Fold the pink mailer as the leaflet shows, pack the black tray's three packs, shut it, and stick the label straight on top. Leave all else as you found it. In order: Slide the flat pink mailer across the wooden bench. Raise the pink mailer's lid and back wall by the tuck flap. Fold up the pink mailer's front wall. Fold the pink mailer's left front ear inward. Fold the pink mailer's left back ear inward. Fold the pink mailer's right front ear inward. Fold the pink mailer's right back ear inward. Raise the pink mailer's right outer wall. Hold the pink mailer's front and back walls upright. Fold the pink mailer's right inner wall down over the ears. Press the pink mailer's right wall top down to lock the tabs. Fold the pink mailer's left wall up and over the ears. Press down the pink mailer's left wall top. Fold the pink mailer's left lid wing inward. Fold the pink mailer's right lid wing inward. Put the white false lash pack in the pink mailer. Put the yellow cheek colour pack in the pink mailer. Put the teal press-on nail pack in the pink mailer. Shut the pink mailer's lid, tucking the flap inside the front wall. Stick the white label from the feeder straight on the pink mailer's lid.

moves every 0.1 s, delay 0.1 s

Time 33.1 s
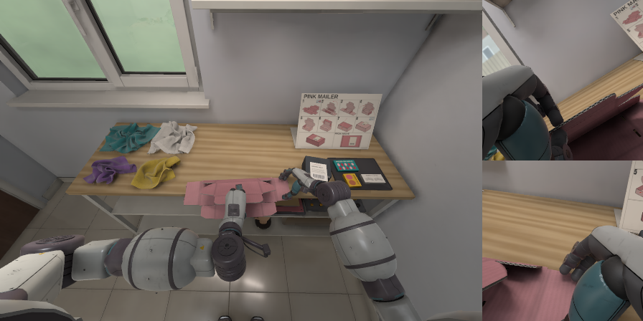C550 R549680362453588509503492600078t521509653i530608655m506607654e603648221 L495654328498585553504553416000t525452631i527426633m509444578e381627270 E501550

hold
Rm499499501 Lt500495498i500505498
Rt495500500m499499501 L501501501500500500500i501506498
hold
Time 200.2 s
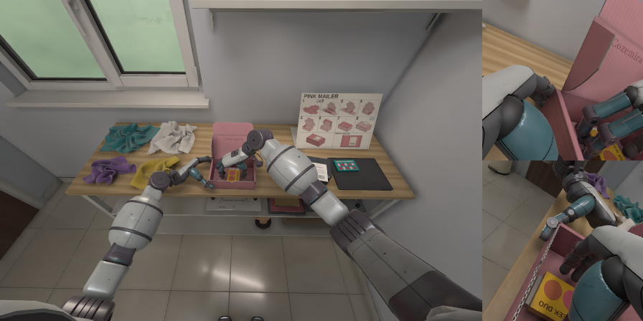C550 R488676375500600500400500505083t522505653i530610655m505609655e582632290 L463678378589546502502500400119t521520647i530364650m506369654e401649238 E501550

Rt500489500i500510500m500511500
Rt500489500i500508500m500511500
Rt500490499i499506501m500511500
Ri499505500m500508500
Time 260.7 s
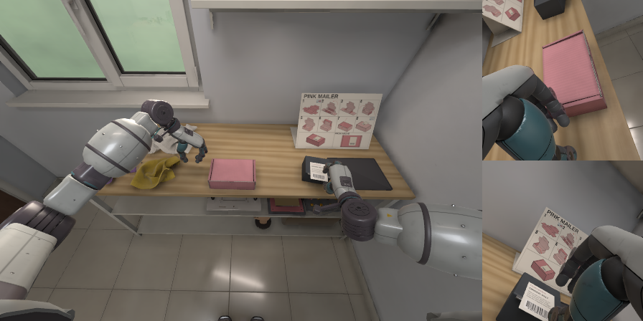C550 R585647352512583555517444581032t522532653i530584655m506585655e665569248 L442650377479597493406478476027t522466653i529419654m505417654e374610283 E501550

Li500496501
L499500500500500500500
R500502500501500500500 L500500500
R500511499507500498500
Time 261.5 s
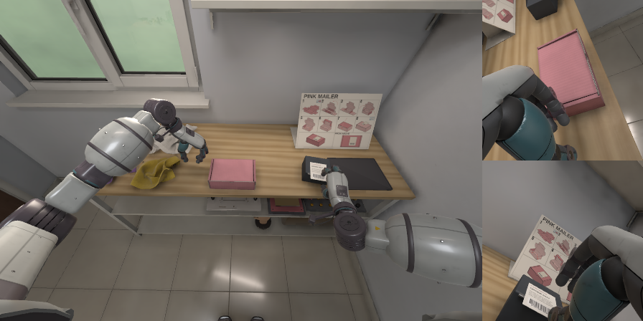C550 R584653352515572568515431571032t522532653i530584655m506585655e662576250 L442650377477597494405476478031t522468654i530416655m506415654e374610284 E501550

R499528502518500496500
R500522508514500497500
R502514513508500498500
R504506516504500499500e493505510
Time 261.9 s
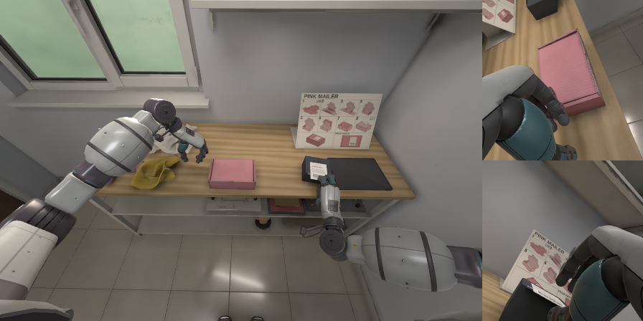C550 R584664353517553583511415552032t522532653i530584655m506584655e655591254 L442650377477597494405476478031t522468654i530416655m506415654e374610284 E501550

R504503515e496501509
R503501515
R502502513500500500500
R502499509
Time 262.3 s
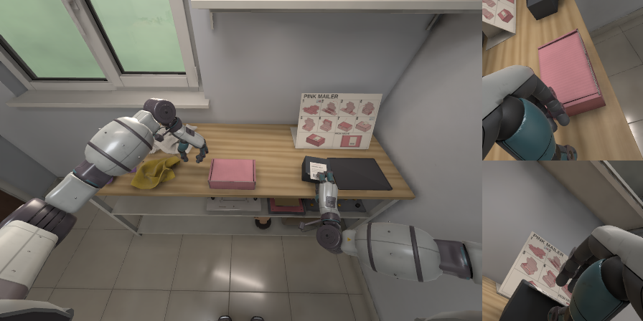C550 R586665360518550585510413549032t522532653i530584655m506584655e653592257 L442650377477597494405476478031t522468654i530416655m506415654e374610284 E501550

hold
hold
hold
Rt500502500i500498500m500498500
Rt500505500i500495500m500495500
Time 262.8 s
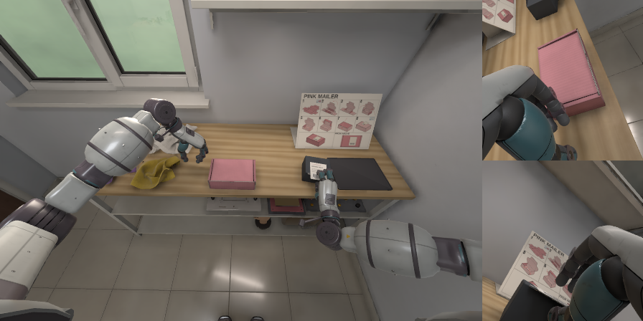C550 R586665362518549585510413548032t522532653i530584655m506584655e653593258 L442650377477597494405476478031t522468654i530416655m506415654e374610284 E501550

Rm500495500
Rt500504500i500495500m500495500
Rt500503500i500495500m500495500
Rt500503500i500495500m500495500
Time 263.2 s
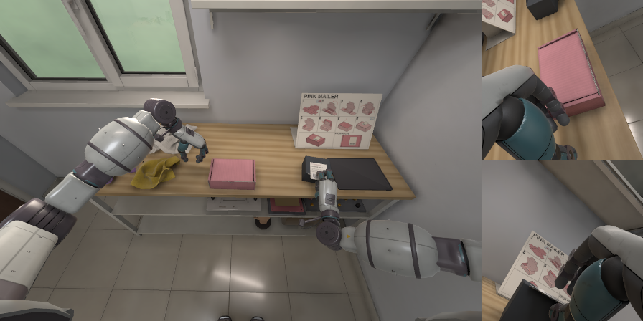C550 R586665362518550585510413548022t522536653i530579655m506579655e653593258 L442650377477597494405476478031t522468654i530416655m506415654e374610284 E501550

Rt499503500i500495500m500495500
Rt499504500i500495500m500495500
Rt500504500i500495500m500495500
Rt500504500i500494500m500494500
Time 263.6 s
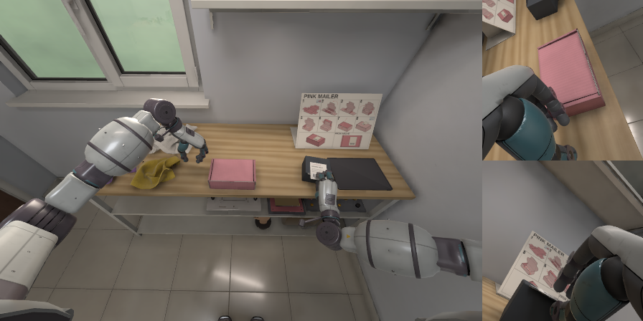C550 R586665362518550585510413548012t521540653i530573655m506573655e653593258 L442650377477597494405476478031t522468654i530416655m506415654e374610284 E501550

Rt500504500i500494500m500494500
Rt500504500i500495500m500495500
Rt500504500
Rt500501500
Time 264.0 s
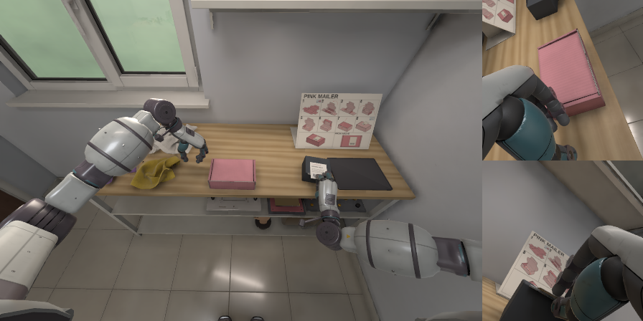C550 R586665362518550585510413548001t521545653i530566655m506566655e653593258 L442650377477597494405476478031t522468654i530416655m506415654e374610284 E501550

Rt500504498i500496498m500498498
Rt501509497i500493497m500496498
Rt501512496i500492497m500496498
hold
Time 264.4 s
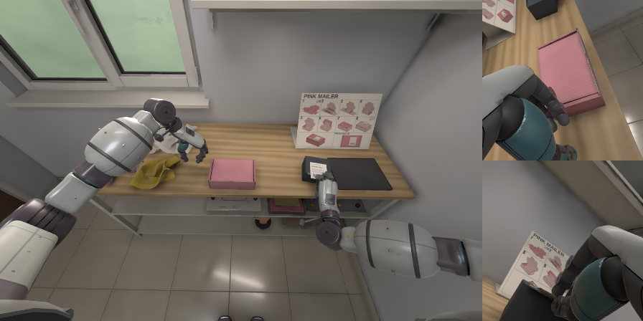C550 R586665362518549585510413548000t521546653i530564654m506565654e653593258 L442650377477597494405476478031t522468654i530416655m506415654e374610284 E501550

hold
R500501500
Ri499493497
hold
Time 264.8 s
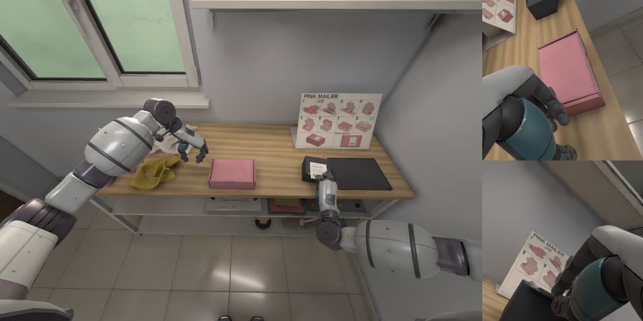C550 R586665362518549585510413548000t521546653i530564655m506565654e653593258 L442650377477597494405476478031t522468654i530416655m506415654e374610284 E501550

hold
hold
hold
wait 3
R500499499
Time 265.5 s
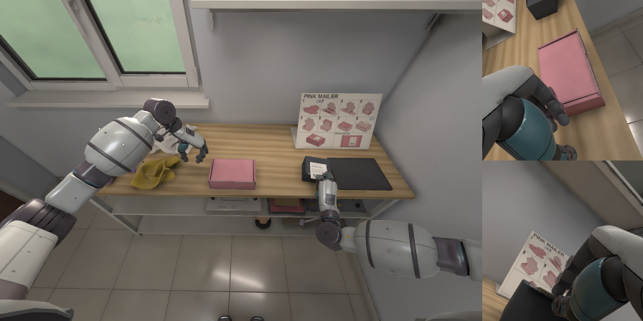C550 R586665362518549585510413548000t521546653i530564654m506565654e653593258 L442650377477597494405476478031t522468654i530416655m506415654e374610284 E501550

R499495497
R498489493
R497483487
R496478483
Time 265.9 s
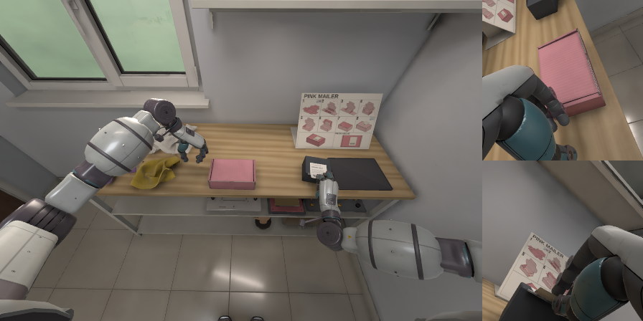C550 R586662360518550585510413549000t522548652i530564654m506565655e653592257 L442650377477597494405476478031t522468654i530416655m506415654e374609283 E501550

R496474480m501495498e510486491
R494472478501500500500e510485491
R488471478e507489492
R479471482502499500500e503495496
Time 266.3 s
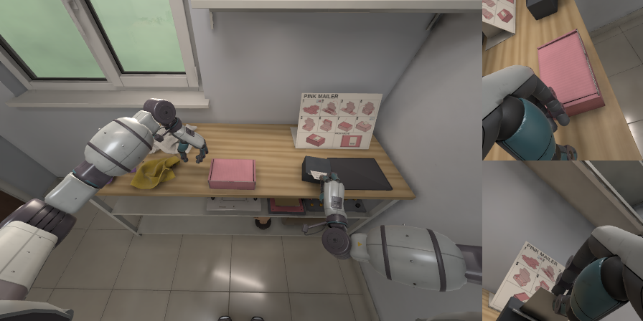C550 R583651352518549585510413548000t522548652i530564654m506564655e658586253 L442650377477597494405476478031t522468654i530416655m506415654e374610284 E501550

R465479492502498499500e494508508
R453488503501497499500e485521519
R447495511501497500500e478528526
R446498514501497500500e474529529
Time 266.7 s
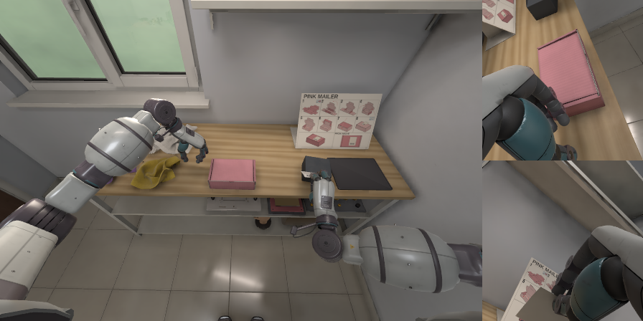C550 R567644349516548586508412547000t522548652i530564654m506564655e655588256 L442650377477597494405476478031t522468654i530416655m506415654e374609284 E501550

R446499515501497500500e471527530
R446500514500496500500e469526529
R446499514500496500500e468525528
R446499514500496500500e466524528
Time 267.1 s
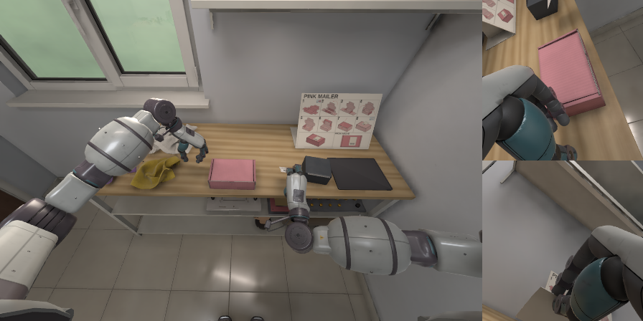C550 R545643355512547587506412547000t522548652i530564654m506564655e643600268 L442650377477597494405476478031t522468654i530416655m506415654e374609284 E501550

R446499515500497500500e464523527
R446499515500497501500e463521526
R446500514500496501500e462519526
R446500514500496500500e462517525
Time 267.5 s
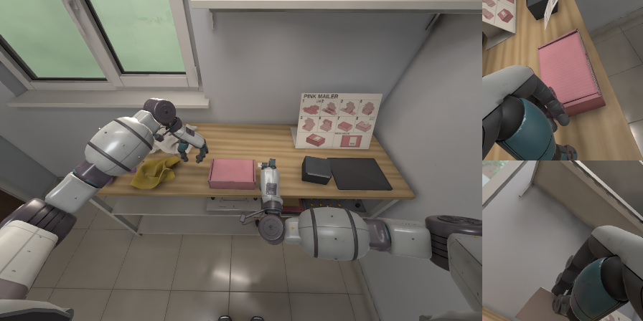C550 R522643361508547588505412547000t522548652i530564654m506564655e628611279 L442650377477597494405476478031t522468654i530416655m506415654e374609284 E501550

R447499514500496500500e460516524
R448499515501496500500e459513522
R454510515e462513517
R463518514500497500500e466512512
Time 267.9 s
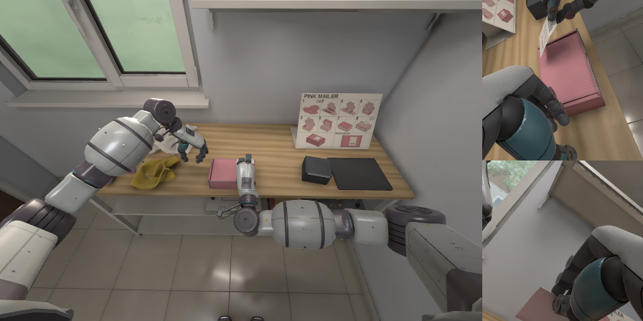C550 R499643367504546589502411546000t522548652i530564654m506564655e611617289 L442650377477597494405476478031t522468654i530416655m506415654e374610284 E501550

R479516508
hold
R501501500
hold
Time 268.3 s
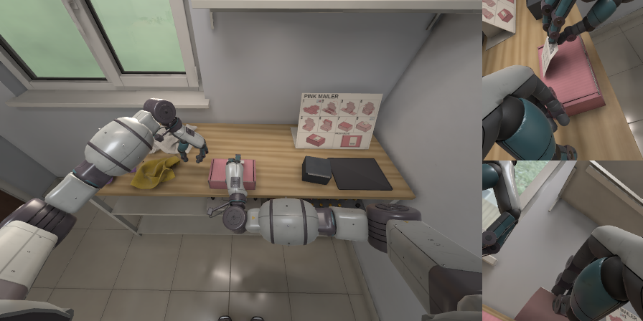C550 R491648370502546589501411546000t522548652i530564654m506564655e601621292 L442650377477597494405476478031t522468654i530416655m506415654e374610284 E501550

L503500500
R500505499 L517500504
R500510499 L533499507
R501514498 L543499508
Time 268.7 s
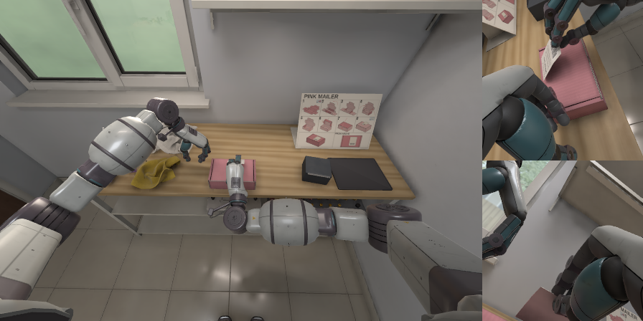C550 R492649370502547588501411547000t522548652i530564654m506564655e602621292 L447650379477597494405476478032t522468654i530416655m506415654e376610285 E501550

R502513498 L544499508
R501513498500499500500e499502499 L543499507
R500513497e499501499 L540500506
R500512496e498503497 L537503504500499500500
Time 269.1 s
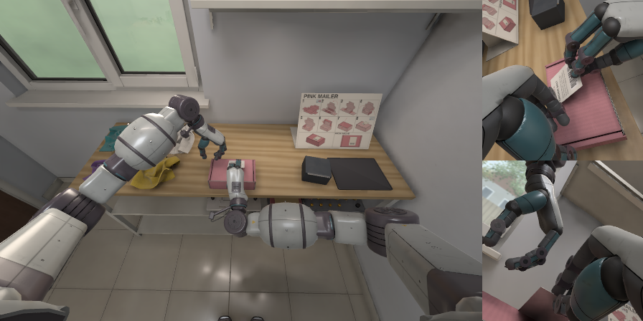C550 R492655369501546589501411546000t522548652i530564654m506564655e600623290 L465650382476597494406476478032t522468654i530416655m506415654e387612293 E501550

R500511494e498504496 L533505502
R500510493498500500500 L530508499
R500508493496500501500 L527509499
R500504495496500501500 L524510499
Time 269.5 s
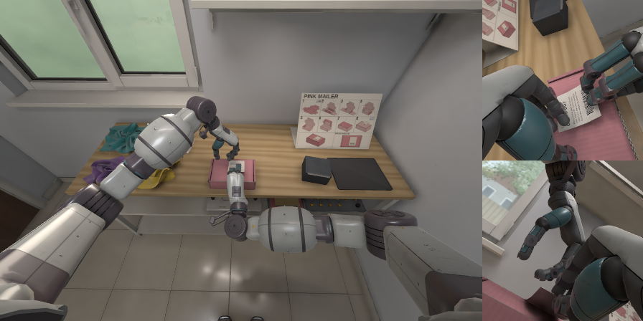C550 R492660367501548588501412548000t522548652i530564654m506564655e600624289 L479652383476597494406475477032t522468654i530416655m506415654e396615298 E501550

R500503497496500500500 L520512499
L512514499
R500501500498500500500 L505515500
L502516500
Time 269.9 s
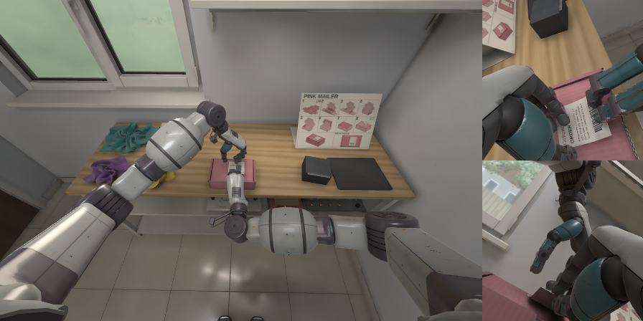C550 R492661366501552586501414552000t522548652i530564654m506564655e601625288 L486657383476597494406475477032t522468654i530416655m506415654e402617299 E501550

L501515500
L500514500
L499514500
L499510500
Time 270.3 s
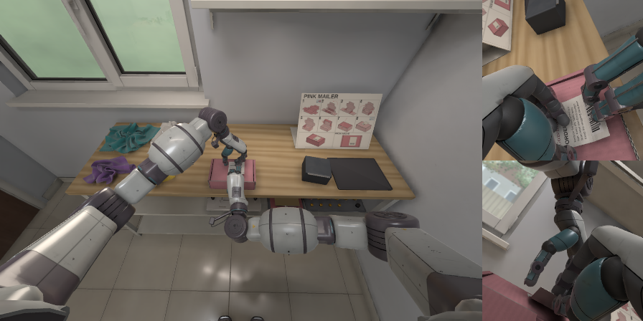C550 R492661366501552585501415552000t522547652i530564654m506564655e601625288 L486663383477597494406476477031t522468654i530417654m506415654e403619298 E501550

L498509499
Li500496501m500500501
Li500495501
Rt501507498i500495498m500496498 Li500494501m500499501
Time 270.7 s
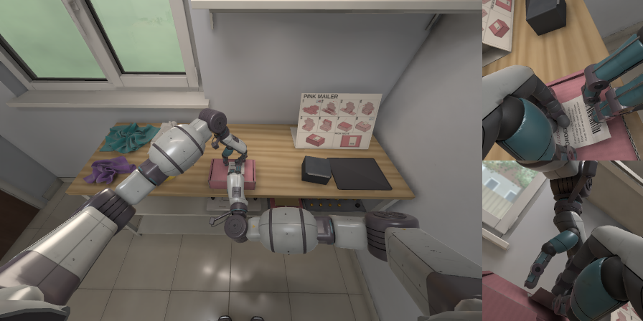C550 R492661366501552585501415552000t522547652i530563654m506564655e601625288 L487664383478597494405477477029t522468654i530420654m506417654e403619298 E501550

R499498501t500502499i500498499m500499499 Li500493501
R499496502t500499500i500501500m500501500 Li500492502m500498502
R500496502
R500496502i500501500m500501500 Li500491503m501497502
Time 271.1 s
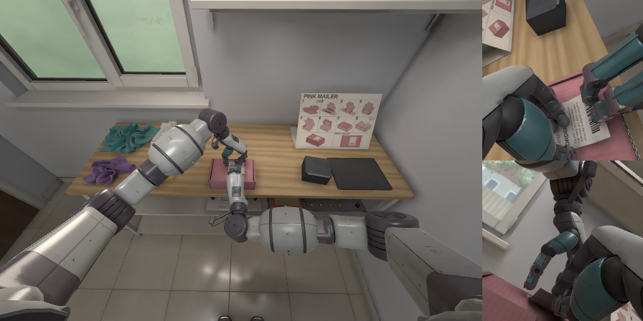C550 R492660366501552585501415552000t521546653i530564654m506565655e601625289 L487664383478597495405477477029t522468654i530419653m506417654e403619298 E501550

R500497502t500499500i500502500m500502500
R500496503t500497500i500504500m500504500 Li501491502
R500497502t500492500i500509500m500509500 Li501490502m500497501
R500497501t500490500i500510500m500510500
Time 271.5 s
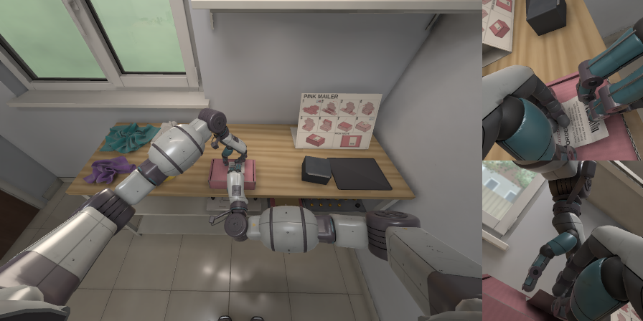C550 R492659367501552585501415552004t521543653i530567654m506568654e601624289 L486663383478597495405477477030t522468654i530418654m506416655e403619298 E501550

R500498496t500490500i500508501 Li501490502
R500498490t500493500e502500499 Li501489502
R499498481e502502497 Lm499497501
R499498475t499500500e503504493 Li500488502
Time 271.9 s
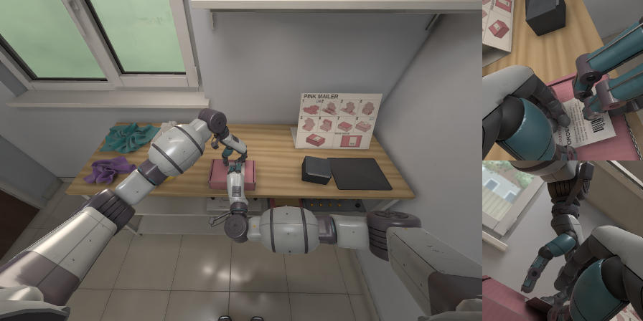C550 R492659364501552585501415552025t522531653i530577655m506577655e602624288 L487663382478597494405477478030t522468654i531418654m506417654e403619298 E501550

R498503471498500500500t500503500e503507489 Li499488502
R500510475497500500500t500505500e501507489 L498508500m500497501
R500525483494500500500t500506500e499508489 L498508492i499488501m500497501
R501537493492500500500t500505500e497508491 L497508483
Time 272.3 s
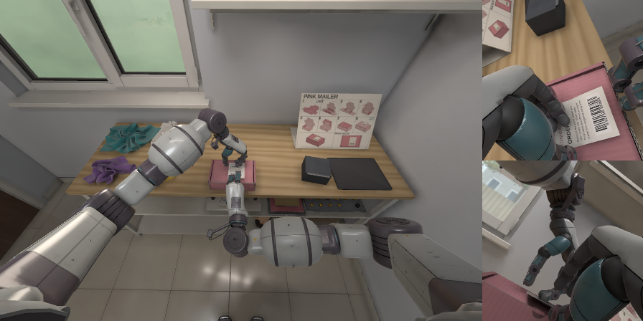C550 R492661353501555584501416555022t522535653i530577655m506577655e603626285 L486663383478597494405477477031t522468654i530417655m506415654e403619298 E501550

R501538502492500500500e495507495 L498508476
R501531508495500500500e495505498 L498509474i501491502
R501517508 L498509473i501493502m500500501
L498507477499501501500i502494502
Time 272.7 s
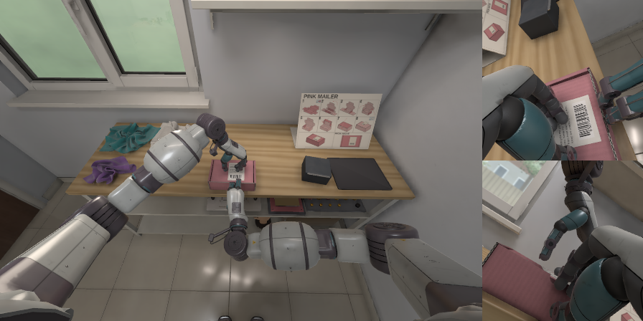C550 R492675353501561579501421561017t522538653i530577655m506575654e601629283 L486663374478597495405478476035t522468654i528412655m506413655e399622294 E501550

Rm499502501 L501498494499503498500i502496501m500502499
R501503506498500500500m499502501 L503489512500505495500i502497501m500502499
Rm499502501 L506489526501507491500i501501500m500502499
L509497530501509488500i500507499
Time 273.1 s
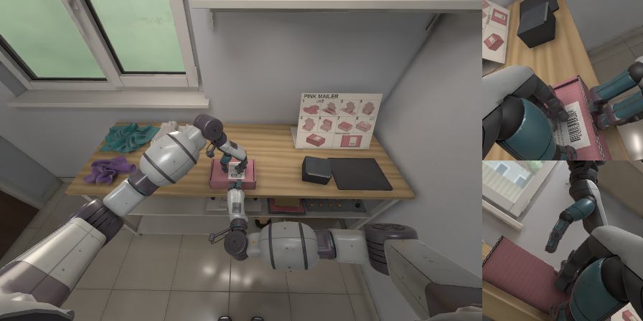C550 R492676353501562579501421562018t522538653i530577655m505577654e601630281 L487660373483599497403483481036t522468654i530408656m506415655e397622290 E501550

Rm500501500 L509507529501509487500i499507499
L508509528502508488500i499505499
Rm501499500 L504515518501505493500
L502519505501502497500
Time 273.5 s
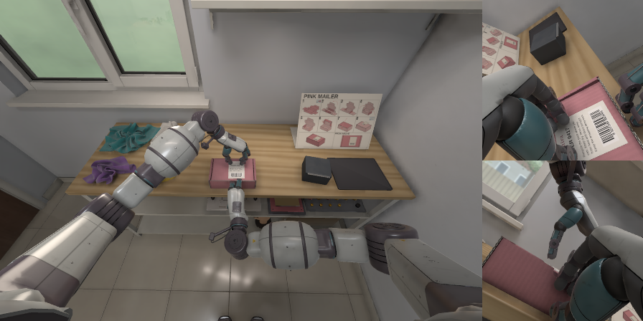C550 R492676354501562578501422562018t522538653i530577655m505578655e601629282 L491663385501600500400501493032t522468654i530415655m506416655e403622295 E501550

L500514491
L499511481500500500500
L499511477t502500500
R500501501 L499510477t505501500
